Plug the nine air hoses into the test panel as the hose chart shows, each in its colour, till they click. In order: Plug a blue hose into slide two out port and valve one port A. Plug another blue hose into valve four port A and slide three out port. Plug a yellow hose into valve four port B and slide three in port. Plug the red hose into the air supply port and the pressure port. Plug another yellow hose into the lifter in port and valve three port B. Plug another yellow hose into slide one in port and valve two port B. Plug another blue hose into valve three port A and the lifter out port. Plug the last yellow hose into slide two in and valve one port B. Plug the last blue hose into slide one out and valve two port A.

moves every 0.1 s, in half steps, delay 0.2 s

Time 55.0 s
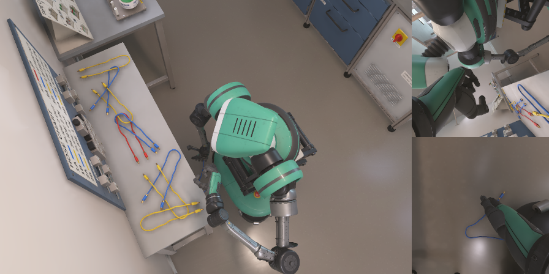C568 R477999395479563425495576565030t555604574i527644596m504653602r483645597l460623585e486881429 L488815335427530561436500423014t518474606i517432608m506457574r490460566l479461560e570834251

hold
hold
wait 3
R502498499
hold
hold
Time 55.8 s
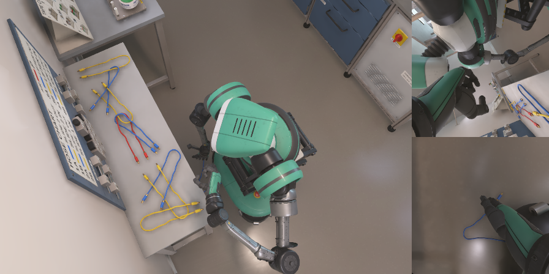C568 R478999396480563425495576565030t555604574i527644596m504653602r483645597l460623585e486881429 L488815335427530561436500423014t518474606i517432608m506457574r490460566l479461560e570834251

hold
R503506501e502506504 L498506501
R506522504502500499500e501522513 L497522499e490528498
R509540507e492544523 L495540498501500497500e484554493
R506548504e483554527 L497548497e481568491
R497544499500500500500e475552530 L498542501e480564489
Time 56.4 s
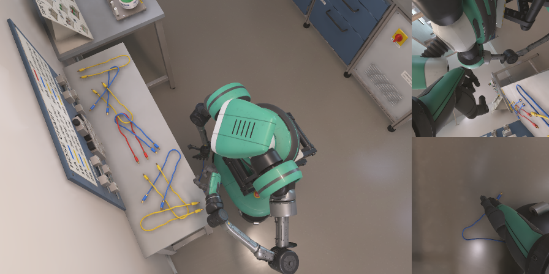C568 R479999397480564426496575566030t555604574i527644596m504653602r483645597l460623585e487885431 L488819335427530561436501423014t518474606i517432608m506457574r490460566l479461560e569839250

R490528496e481538527 L503526503499500503500e484546492
R487508495499500503500e491518521 L508506503e491522495
R491496495 L508494503499500503500
L503496503
R503500501
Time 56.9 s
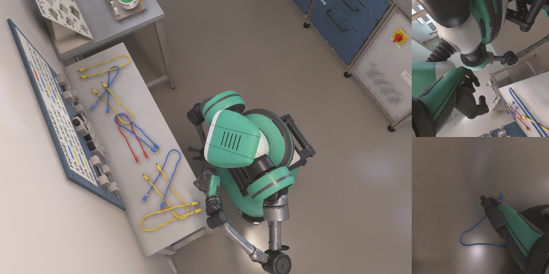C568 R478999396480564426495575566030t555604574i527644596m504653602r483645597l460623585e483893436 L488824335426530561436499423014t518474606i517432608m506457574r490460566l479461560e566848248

hold
hold
R511508517498492501500
R524516533498484501500
R536526546500478500500
